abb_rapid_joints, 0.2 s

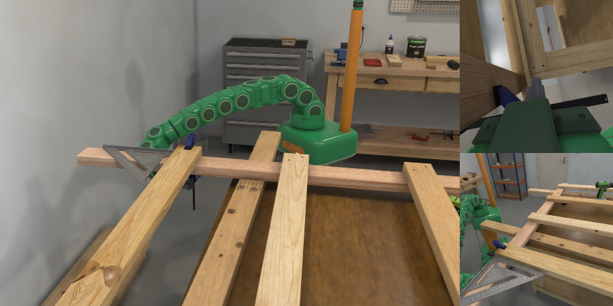R joints 19 32 -5 5 74 36 -29, 798 157 817, -24 97 -7, 2 -7 -100, 0. Camera 1536 1514 1608, -52 -76 -39, -83 56 0
MoveAbsJ [19.1,32.3,-4.7,4.8,74.4,36.2,-29.5], vmax, fine, tool0;
g_MoveTo 0.0;

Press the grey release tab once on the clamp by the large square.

MoveAbsJ [19.3,31.8,-4.8,5.1,74.6,36.3,-29.7], vmax, fine, tool0;
g_MoveTo 0.2;
